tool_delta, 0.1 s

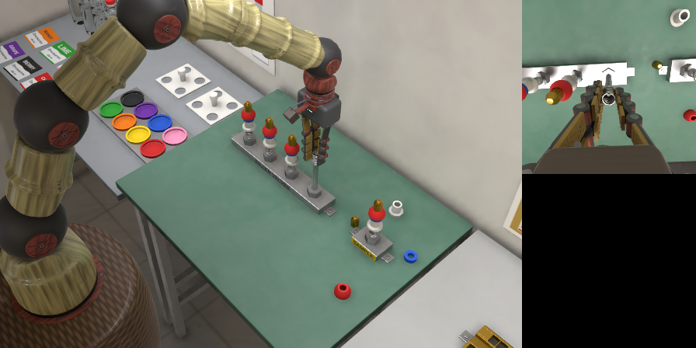R 104 1041 1048, 0 100 0, 64 0 -77, 19. Base. Camera 1203, -2 73 69, 100 3 0

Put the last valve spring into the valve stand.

R499500528500500500481
